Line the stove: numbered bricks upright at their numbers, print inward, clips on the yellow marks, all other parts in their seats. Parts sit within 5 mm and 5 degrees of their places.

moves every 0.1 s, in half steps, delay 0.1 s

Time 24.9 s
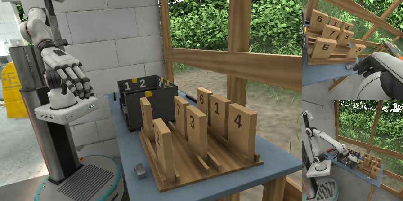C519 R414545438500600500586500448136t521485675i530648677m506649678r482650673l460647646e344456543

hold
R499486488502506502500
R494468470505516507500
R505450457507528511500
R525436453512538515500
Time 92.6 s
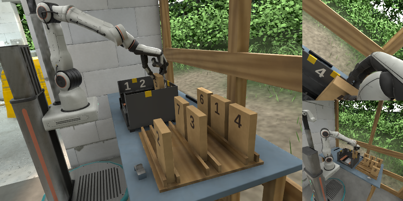C519 R503550505518598506595481526024t522543676i534588678m509588678r486560580l469560573e370455519

hold
R496492497
hold
R498490498
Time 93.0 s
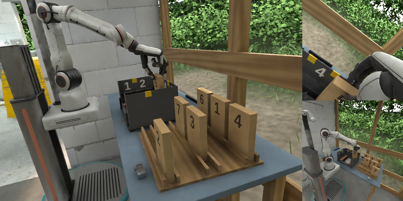C519 R502550504518598506595481526024t522543676i534588678m509588678r486560580l469560573e370455519

hold
hold
hold
R519494507500500502500
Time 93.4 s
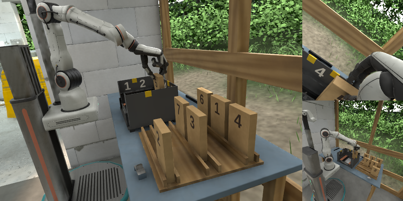C519 R503550504518598506595481526024t522543676i534588678m509588678r486560580l469560573e370455519

R542496515499498504500
R546502515
R535506510
R517514505
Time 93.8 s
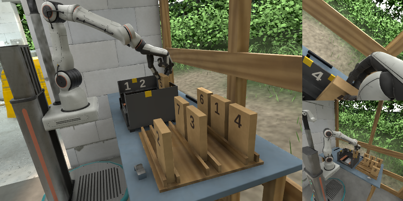C519 R512552507515599506595484527024t522543676i534588678m509588678r486560580l469560573e380455516

R504518501
R492518499
R488514496
R493514495
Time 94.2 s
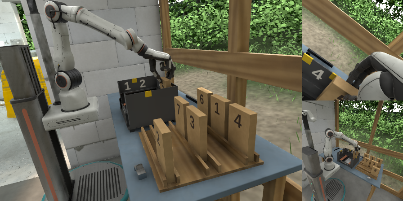C519 R512558507516599506595483527024t522543676i534588678m509588678r486560580l469560573e382456516

R499522492
R501526492
R501520494
R498506498
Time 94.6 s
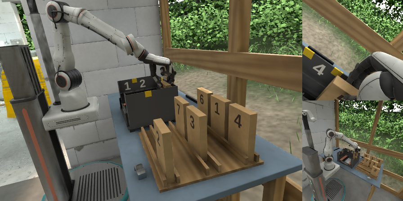C519 R512564505516598506595483527024t522543676i534588678m509588678r486560580l469560573e386456514

hold
R496494499
hold
R496500499t502526492i498487496m499488495r500501499
